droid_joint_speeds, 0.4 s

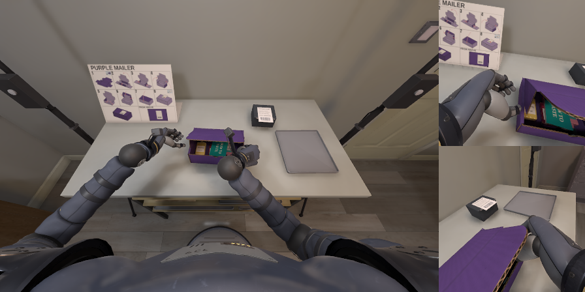R joints 11 6 -46 118 -43 -106 121, 479 -102 402, 66 14 -74, 21 -98 0, 0, tips 14 38 124, 22 53 126, 4 52 124, -12 45 120, -27 50 109. L joints 7 44 -24 124 22 -53 82, 509 165 417, 28 -63 -73, -93 -37 -4, 32, tips 15 -23 125, 21 -71 125, 4 -71 125, -12 -71 121, -28 -73 109. Torso joints 743. Base. Head 0 54. Camera 122 1 919, 58 0 -81, 0 -100 0

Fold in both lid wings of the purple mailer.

[0.00, 0.00, 0.00, 0.00, 0.00, 0.00, 0.00, 1.00, 0.000, 0.000, 0.000, -0.001, 0.004, 0.002, 0.000, 0.000, 0.000, 0.000, 0.000, 0.000, 0.000, 0.000, 0.000, 1.06, 0.01, -0.47, -0.80, 1.29, -0.15, -1.05, 0.07, 0.000, 0.069, 0.001, -0.002, -0.061, 0.003, 0.000, -0.071, 0.000, 0.000, -0.069, 0.001, -0.002, -0.062, -0.014, 0.000, 0.000, 0.000, 0.000, 0.00, 0.00]
